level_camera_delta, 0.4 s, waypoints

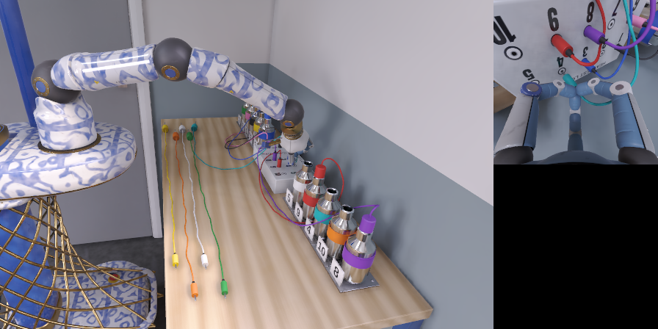R 196 458 960, 25 76 60, 28 -65 71, 1, tips 0 -7 131, 9 4 132, -8 3 133. Base. Camera 559, 3 47 88, 100 -6 0

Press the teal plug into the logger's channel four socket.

R499509499500500500499t500502499i494498496m506498496 B500500501
